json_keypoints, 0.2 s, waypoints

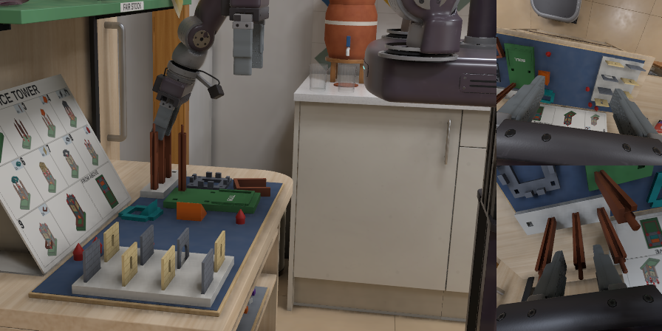R 583 -60 142, 35 0 -94, 0 100 0, 40. L 337 240 328, 0 0 -100, 0 100 0, 94. Base. Camera 112 1452 467, 18 -95 -25, -98 -19 2
{"right": {"points": [541.5, -60.2, 254.3, 583.0, -90.3, 141.8, 582.8, -30.2, 141.7]}, "left": {"points": [337.1, 240.4, 448.2, 337.0, 297.3, 328.2, 336.9, 183.3, 328.3]}, "base": [0.0, 0.0, 0.000]}

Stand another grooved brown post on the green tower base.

{"right": {"points": [542.0, -59.6, 254.3, 583.4, -69.4, 141.7, 583.1, -49.4, 141.6]}, "left": {"points": [337.7, 240.3, 448.1, 337.4, 297.2, 328.0, 337.4, 183.2, 328.1]}}
